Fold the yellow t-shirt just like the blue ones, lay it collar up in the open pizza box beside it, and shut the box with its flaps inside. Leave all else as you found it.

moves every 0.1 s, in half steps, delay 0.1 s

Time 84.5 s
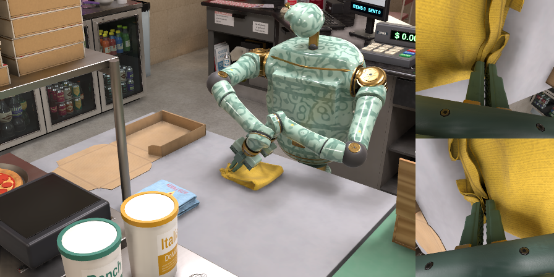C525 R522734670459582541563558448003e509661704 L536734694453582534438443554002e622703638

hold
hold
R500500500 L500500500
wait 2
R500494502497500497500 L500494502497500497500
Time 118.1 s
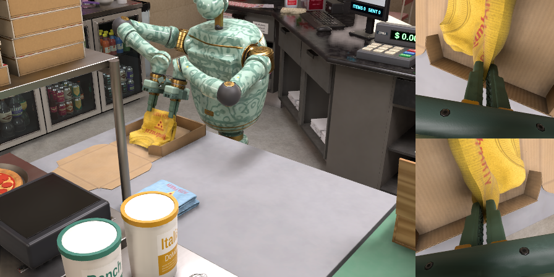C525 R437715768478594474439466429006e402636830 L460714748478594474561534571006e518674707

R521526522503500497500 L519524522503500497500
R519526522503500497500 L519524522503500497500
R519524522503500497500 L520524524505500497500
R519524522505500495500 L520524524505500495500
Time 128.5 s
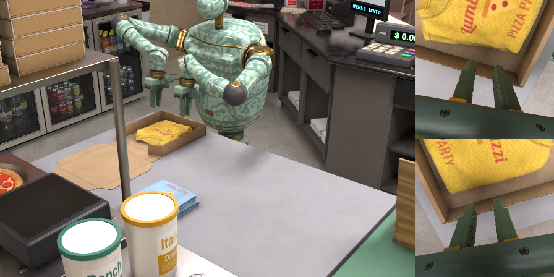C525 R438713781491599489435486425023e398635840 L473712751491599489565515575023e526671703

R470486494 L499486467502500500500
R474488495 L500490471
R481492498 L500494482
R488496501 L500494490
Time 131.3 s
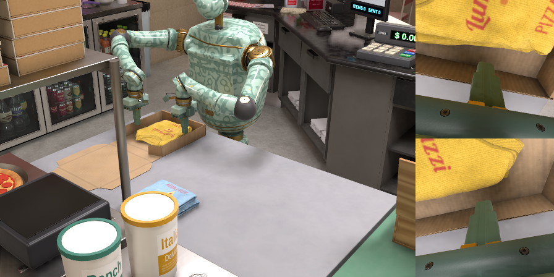C525 R421731765500600500435500424000e398651830 L473730743500600500565500576000e533688705

R495530495 L500528498
R495530495 L498528498
R497526495 L495528495
R499520494 L489522488
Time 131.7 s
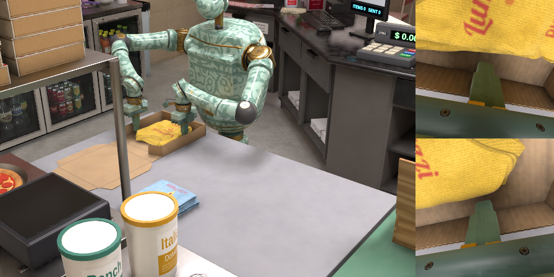C525 R420737764500600500435500424000e398656828 L472737742500600500565500576000e534693707

R501514494 L484516485
R501508496 L482508482
R502502498 L479502480
R502498498 L477498479
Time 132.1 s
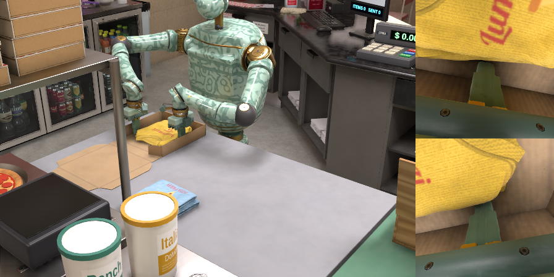C525 R420739763500600500435500424000e399657827 L468739738501600500565500576000e533694708

R502498498 L475498479
R502498498 L475498481
L475498481
R502498500 L475498481e486506509
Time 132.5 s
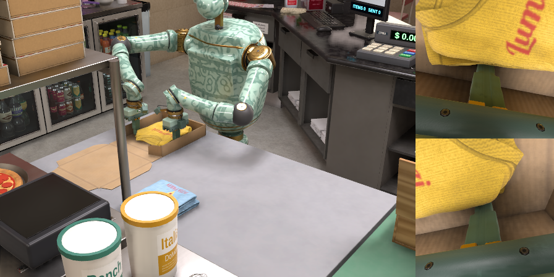C525 R420739762500600500435500424000e399657826 L463739734500600500565500576000e530694709

L475500481
R502500500 L476500485
R502500500 L474498485
L475498489
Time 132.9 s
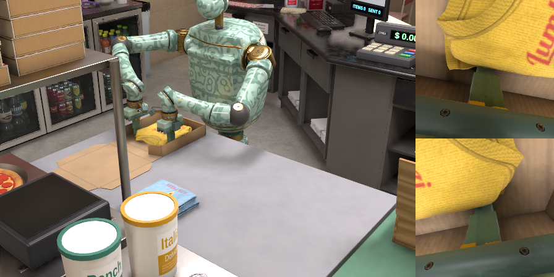C525 R421739762500600500435500424000e399657826 L457739730501600500565500576000e526695711

L478498493
L483500498
L490500500
L496500501
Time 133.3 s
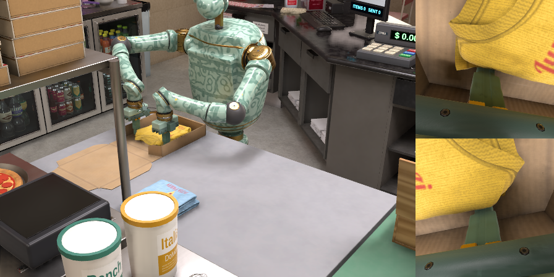C525 R421739762500600500435500424000e399657826 L453739729500600500565500576000e523694712

hold
hold
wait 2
R500492502 L504492499
R498484502 L505484497
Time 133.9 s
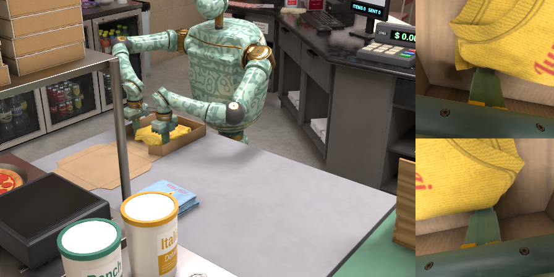C525 R421739762500600500435500424000e399657826 L453738729500600500565500576000e523694712

R497470503 L508470492
R495458503500502500510 L508458490500498500510
R489444498498508502507 L503446487498492502507
R484440493497514503500 L498440484497486503504
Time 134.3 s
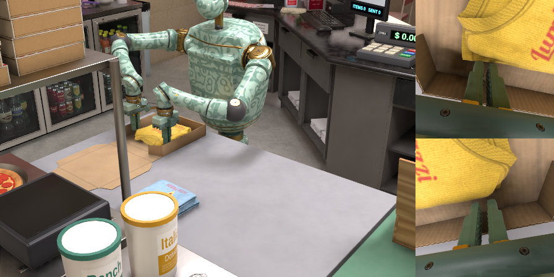C525 R419730762499600499433499426005e399652828 L455730727499600499563501577008e524688709

R478442484495522503505e505460503 L493444477495478505500
R471450480493528504513e506462501 L490452472495472507506
R466466477491532504500 L486466464494468508500
R464480475491534506506 L485480460494466508506
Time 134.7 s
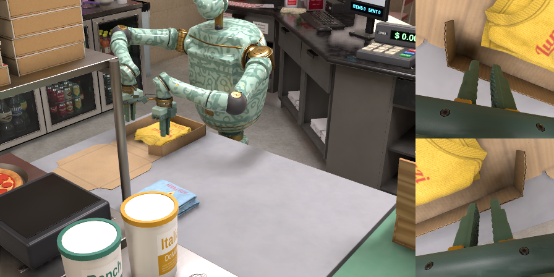C525 R413720758496600495420494440017e399645829 L453720721495600495547507588016e524680706

R461488474489534507500 L483488461494466510500e500498500
R461490472489532505506 L483492461492466510506
R459490472489532505500 L483492461492468512500
R461492474487532505505 L483494459494468512506
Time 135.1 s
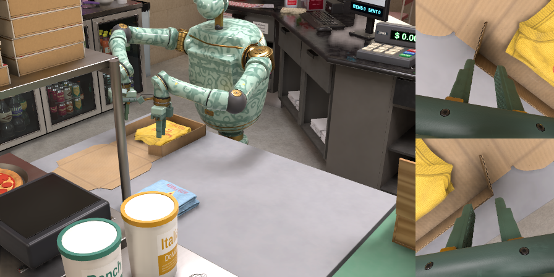C525 R404718752491599489408487462029e400644827 L449718712490599489523513596028e524680706

R461494474486532503500 L483494459494468512500
R461494472486532503505 L481494459495466513505
R461496472486534503500 L481494461495466513500
R463496471484534502505 L481496461495468513505
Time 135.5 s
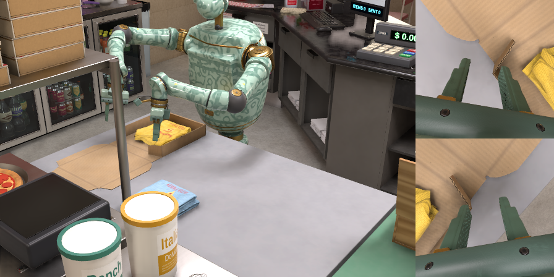C525 R396717746485597483402483488039e401644825 L445717704485597483497517598039e523679706

R465496473484532502500 L479496462495468515500
R465496473486532501504 L478498464497468515504
R467498471485532499500 L478500466497468515500
R469502470484530500504 L478502466497468515503
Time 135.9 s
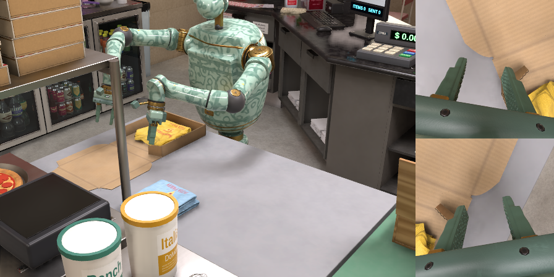C525 R388717739480595477402483513048e402646822 L440717695480595476472518594048e522680707

R471506472484530500500 L478506466500468516500
R471510472484532500503 L478512468500470516504
R471516470483532498500e511514477 L478518468500470516500
R471520472483530498503 L478522466500468516503
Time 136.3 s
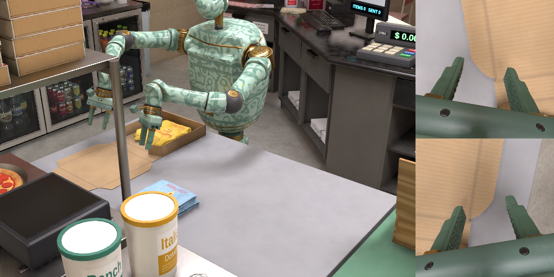C525 R382720733475592471408487538055e404649818 L435720688475592471449513585055e520681708

R472526474483530498500 L478526466500468516500
R473530473483530496500 L477528470500470518500
R478532474483528496500 L478530474502474516500
R481530478485524497500 L483530477501478514500
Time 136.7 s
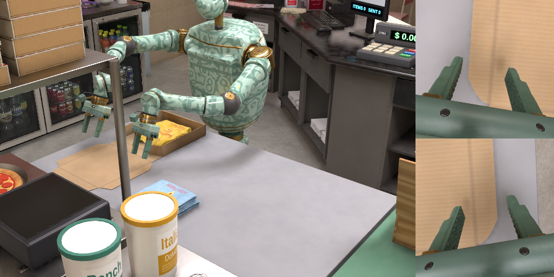C525 R376726727471590466419496558058e407656813 L430726681471590466430505572058e517684711

R486522485489516498500 L488522484500484510500
R492514492494510499500 L494514491499490506500
L497504497501494504500
L498500500500498502500
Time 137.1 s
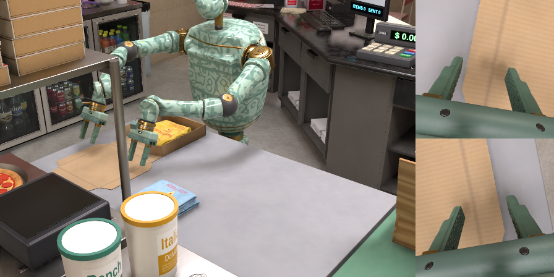C525 R374730724469588464424500565058e408659811 L428729678470588464424500565058e515686712

hold
hold
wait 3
L502498500
hold
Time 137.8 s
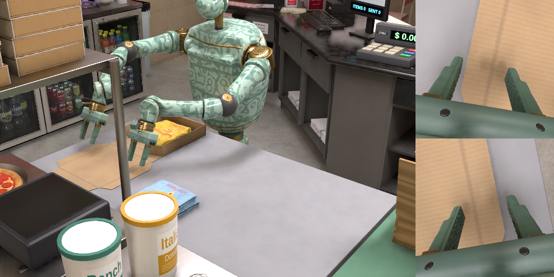C525 R374730724469588464424500565058e408659811 L428729678470588464424500565058e515686712

hold
L500498502
hold
R500502500500500498500 L500500502
R500506500 L502504502500500502500
R500512500498500498500 L502510500503500503500
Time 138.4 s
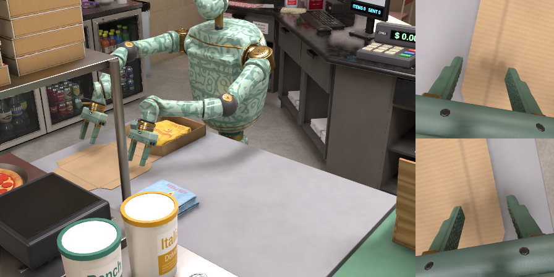C525 R374731724470588464424500565058e408660811 L428730679469588464424500565058e516686712

R500516500495500497500 L502516498503500503500
R498520502495500495497 L500518498503500503497
R498520502497500495500 L500518500503500505500
R500520502497500497500 L502518500503500505500
